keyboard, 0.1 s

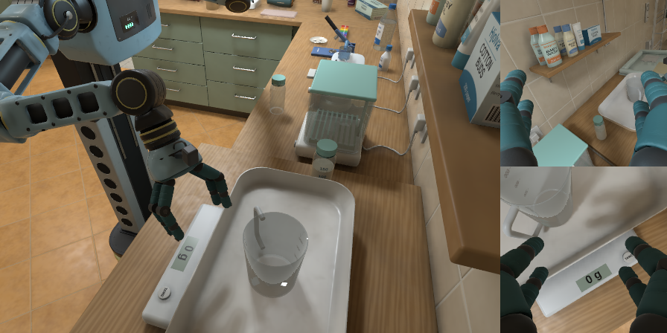R -90 425 343, 36 85 -40, -73 -1 -68, 82, tips 19 -48 131, 19 50 131, -19 48 131, -19 -49 132. L 56 96 838, 43 7 -90, -89 22 -40, 112, tips 19 66 131, 19 -66 131, -19 -66 131, -19 66 131. Camera 604, 0 68 74, 100 0 0

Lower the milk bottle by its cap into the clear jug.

R> d16 r6 w15 q2 x6 thumb 0 -3 0 index 0 3 0 middle 0 6 0 ring 0 -3 0
